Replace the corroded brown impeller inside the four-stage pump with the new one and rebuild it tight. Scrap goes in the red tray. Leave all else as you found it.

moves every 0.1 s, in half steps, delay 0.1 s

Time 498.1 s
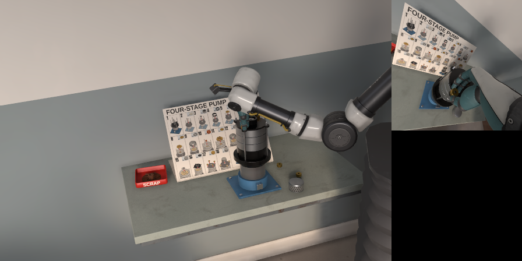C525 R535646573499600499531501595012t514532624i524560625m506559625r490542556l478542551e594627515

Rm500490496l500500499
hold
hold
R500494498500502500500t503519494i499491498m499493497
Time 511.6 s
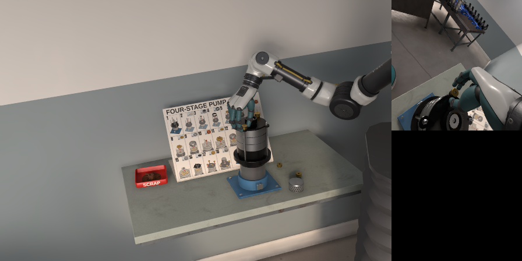C525 R535646573500600501437500423027t515525624i523568626m506568625r490540566l478539559e609618553

hold
R505496497500494500500
hold
hold
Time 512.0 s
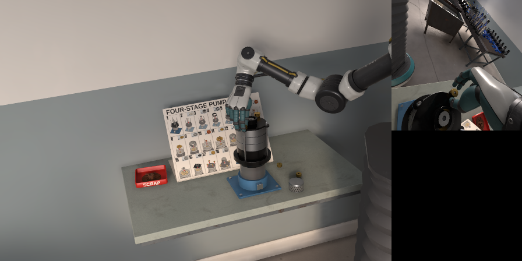C525 R535646573500600500456500410027t515525624i523568626m506568625r490540566l478539559e605616553

R500498498500500500500t500505500i500494500m500495500
R498498498500498500500
Rt500505500i500494500m500495500
R501496496502502500500t500504500i500495500m500495500
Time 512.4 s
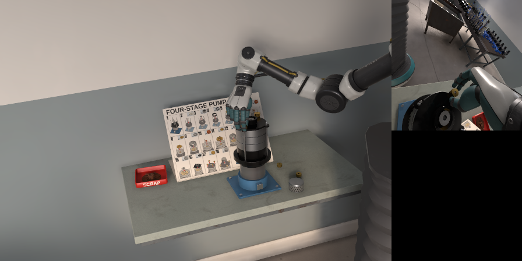C525 R535646573500600500456500410019t515529625i523563626m506564625r490540566l478539559e605615552

R503496496502510500500t500506499i500497499m500498499
R503496496500522500500t502523491i498489495m499491495r500500498l501500498
R502496498500554500500t505538482i497482492m499484491r500500497
R500496498500588500500l501500497
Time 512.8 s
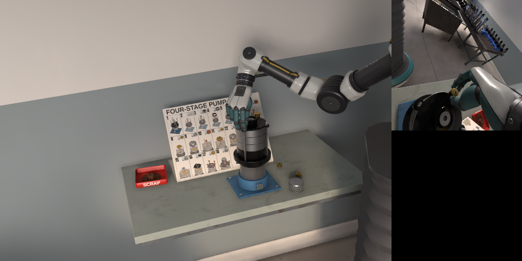C525 R535646573500600500447500415013t515532624i523560625m506560624r490540565l479539558e610618553

R501496496500608500500i497482493r500500497l501500497
R501494496500614500500t505533483r500500497
R499494496502612500500t505531485i497484493m500487494l500500498
R499496496502614500500t505527488i497485494m500489495r500500497l500500498
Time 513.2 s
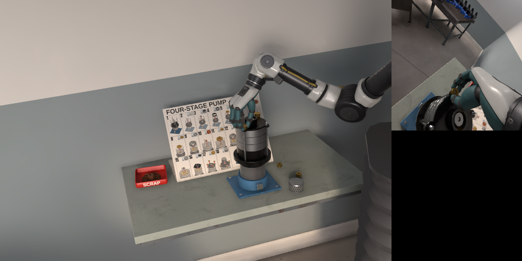C525 R535647573501600500405501470011t514534623i524560625m506560624r490540561l479539555e623629548

R499496496502614502500t505524490i497487495m499490496l500500498
R499494496500616500500t506522491i497490496m499491496r500501497l500501498
R498494498500614500500t506520492m499492496l500501498
R498496498500614498500t506519493i498491497m500493497
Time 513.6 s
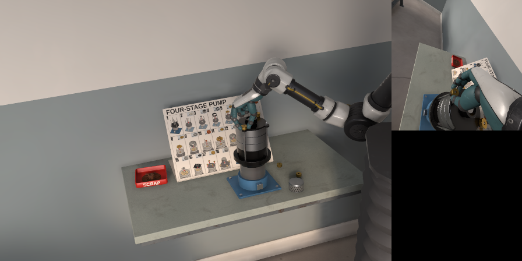C525 R535646573500600499411500545011t513533623i524560625m506560624r490540558l479540553e618637530

R498496498502612498500t506519493r499501499l500501499
R498494498501616496500t507521492i498490496m500492496
R500494498500616498500t507522491i497489496r500501499l500501499
R500494498500614498500t508523491m500491496r500501499l500501499
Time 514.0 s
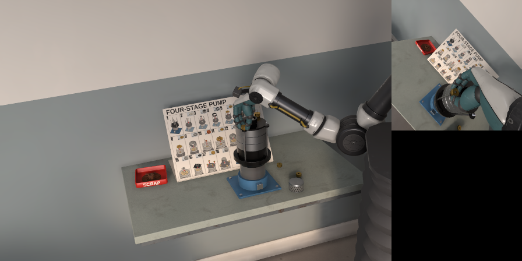C525 R535647573499600499466501594012t513533623i524559625m506560624r490541557l478541551e605634516

R500494498500614498500t508525490i497488495m500489495
R500494498501608496500t509527489i497487495r500501499
R502494498501574496500m499488495
hold
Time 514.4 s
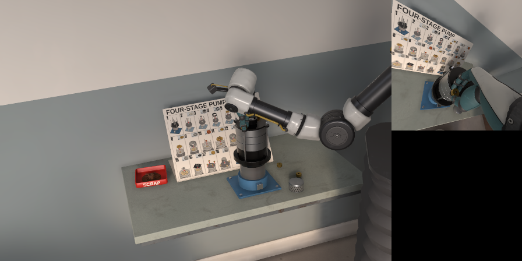C525 R534647573499600500537500593011t511533623i524559624m507561624r490542556l478542551e592625516

hold
Rt511525489i498488495
hold
Rt506513496i499494498m500494498
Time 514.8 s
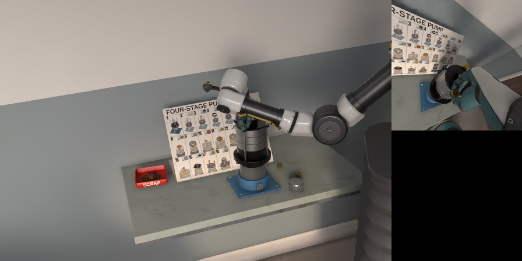C525 R534647573500600500543500590012t511533623i524559625m505561624r490543556l478542551e591624516

Rt499500500i499500500m500501500
Rt500498500i499502500m500502500
Rt500496500i499504500m500504500
Rt502493500i500509500m500508500r500499502l500499501
Rt504492500i500510500r500497503l501498505
R501498496500500500500t503495501i500507500m501509501r500498506l500499504
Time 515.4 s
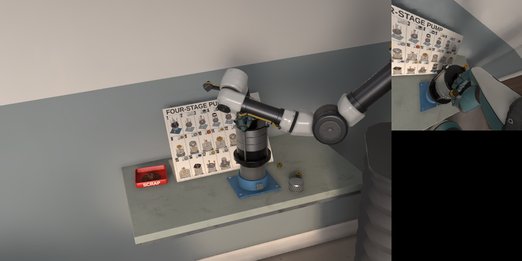C525 R535646573500600500544500590023t511527623i523565625m505564624r490542557l478541551e591624516

Rm501508502r500499504l501498504
R502498500t501500501m502509502r500500503l500499504
Rr500500502l501499504
R502488502m502509502r500500502l500501503
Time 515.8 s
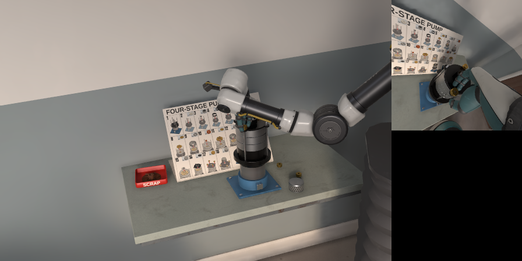C525 R535646573500600500544500590030t514523624i523570625m506566624r490540562l478539557e591624516

R502472502i500500501m501510503r500500502l501500502
R515460515500492500500r500500502l500500501
R536464534500480500500m499501500r500500502
R562476559500468500500m499495499r500500502
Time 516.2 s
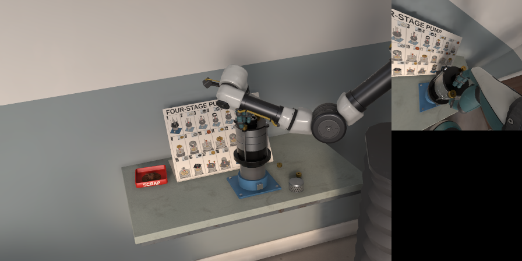C525 R536641575500600500541500591035t514523625i523570626m507576627r490540564l479539559e592625519

R579488578500460500500
R590494593500454500500m500496499
R592496595500452500500
R590498593500454500500
